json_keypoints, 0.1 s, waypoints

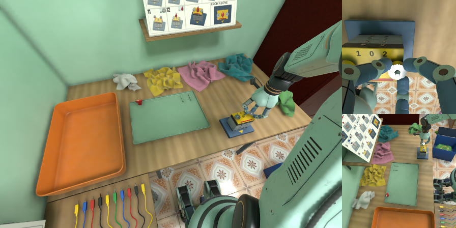R 337 -241 112, 1 0 -100, -40 -92 0, 20, tips 0 -19 147, 14 7 146, -12 14 146. Base. Camera 47 197 633, 55 -10 -83, -18 -98 0
{"arm": {"points": [336.5, -241.1, 231.8, 345.2, -223.1, 111.8, 329.2, -259.5, 111.8], "thumb": [0.0, -19.4, 146.7], "index": [14.1, 6.7, 146.4], "middle": [-12.3, 14.1, 146.4]}, "base": [0.0, 0.0, 0.000]}

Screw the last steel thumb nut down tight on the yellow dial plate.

{"arm": {"points": [335.8, -240.1, 232.7, 343.2, -220.3, 112.7, 328.0, -259.8, 112.7], "thumb": [0.0, -21.8, 146.4], "index": [15.5, 7.8, 145.9], "middle": [-15.0, 14.3, 146.0]}, "base": [0.1, 0.3, 0.000]}
